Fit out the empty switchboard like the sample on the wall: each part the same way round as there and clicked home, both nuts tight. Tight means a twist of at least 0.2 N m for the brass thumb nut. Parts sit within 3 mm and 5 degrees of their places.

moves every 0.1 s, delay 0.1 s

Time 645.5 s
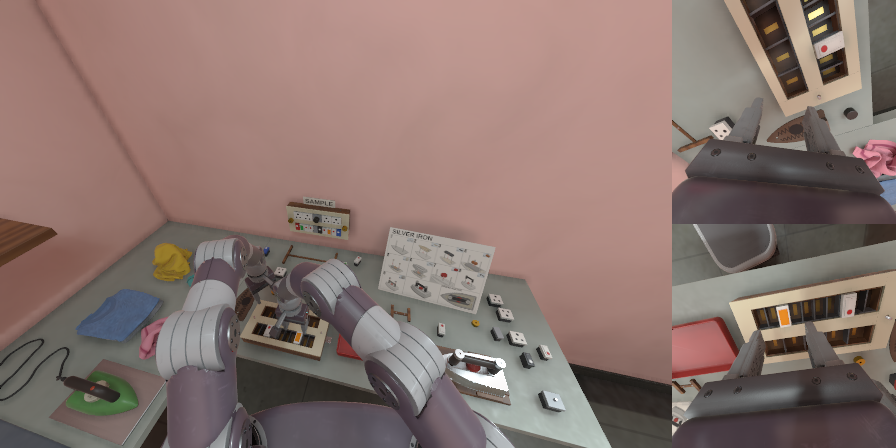C539 R463699347500600498402500521057e496590313 L429699379500600500426499433057e439591332

B504488485
B508476469
B512464454
B515455442
L503499500500501500500 B517449433
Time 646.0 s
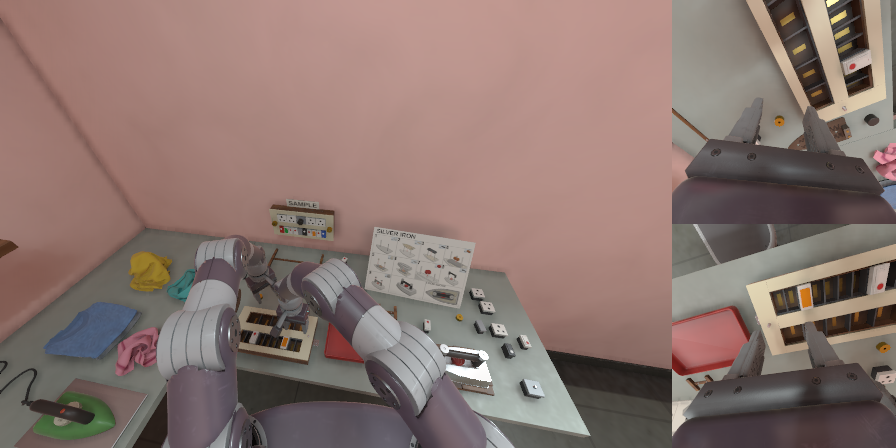C539 R465699347500600498402501521057e499590315 L431699380500600500426500433057e442591333

B517447431
B517447432
L499498496 B515452438
B512460448
B510470460
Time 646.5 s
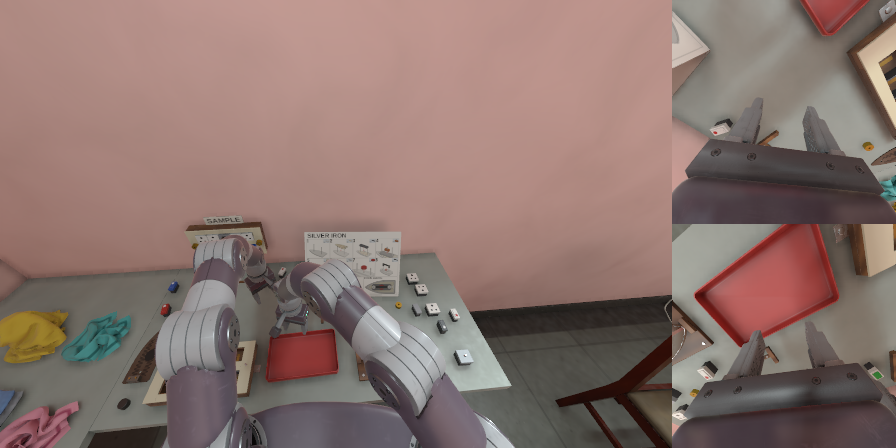C539 R463699346500600498402500521057e495590312 L429699379500600499425499434057e437591331

B506482476
hold
hold
hold
hold
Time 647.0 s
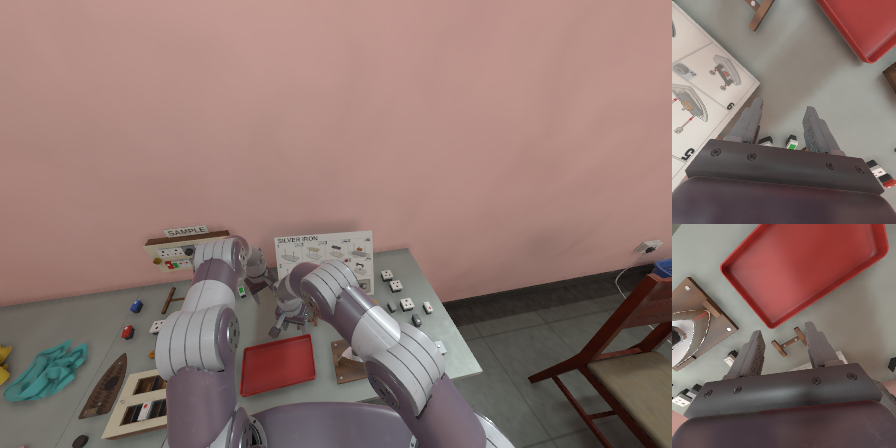C539 R462699346500600498402500521057e495590313 L428699379500600500425500434057e437591332

hold
hold
hold
hold
R517499510500505500500 L518499496500513500500
